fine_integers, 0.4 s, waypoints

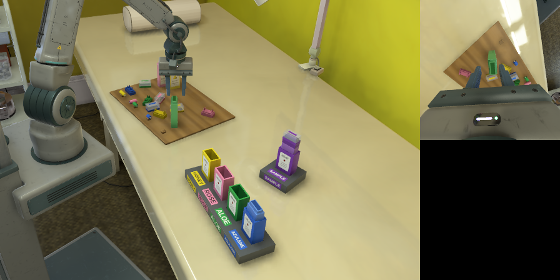R 475 -66 153, 0 -1 -100, -74 67 -1, 40. Base. Camera -377 -1025 886, 59 55 -59, 70 -71 4
47493,-6553,15300,12807,-28672,118,4024,0,0,0

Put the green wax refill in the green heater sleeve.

48051,-5230,14543,12822,-28716,76,4024,-2,0,-3
